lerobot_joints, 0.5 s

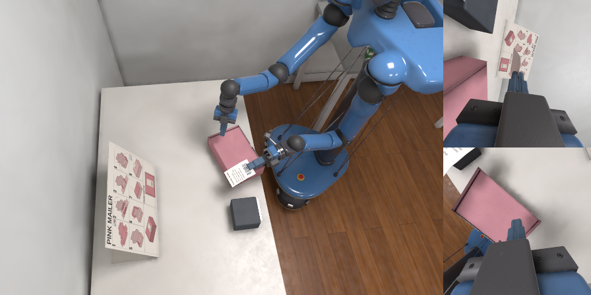R joints -30 54 62 13 -100 -34, 642 165 956, 12 32 -94, 93 -37 0, 0. L joints 14 -10 128 -7 -36 97, 555 350 959, 94 31 -14, 14 5 99, 0. Torso joints 575. Base. Camera 836 926 2180, -12 -48 -87, -99 16 5
{"right_j1.pos": -30.0, "right_j2.pos": 54.4, "right_j3.pos": 62.2, "right_j4.pos": 12.6, "right_j5.pos": -100.5, "right_j6.pos": -34.3, "right_grip.pos": 0, "left_j1.pos": 13.8, "left_j2.pos": -9.9, "left_j3.pos": 127.8, "left_j4.pos": -7.5, "left_j5.pos": -36.5, "left_j6.pos": 96.9, "left_grip.pos": 0, "t1.pos": 574.9, "forward.pos": 0.0, "left.pos": 0.0, "turn_left.pos": 0.0}

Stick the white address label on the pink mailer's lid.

{"right_j1.pos": -30.0, "right_j2.pos": 54.5, "right_j3.pos": 61.9, "right_j4.pos": 12.6, "right_j5.pos": -100.3, "right_j6.pos": -34.3, "right_grip.pos": 1, "left_j1.pos": -14.2, "left_j2.pos": -12.6, "left_j3.pos": 125.3, "left_j4.pos": -49.5, "left_j5.pos": -44.2, "left_j6.pos": 135.4, "left_grip.pos": 1, "t1.pos": 574.8, "forward.pos": 0.1, "left.pos": 0.0, "turn_left.pos": 0.0}
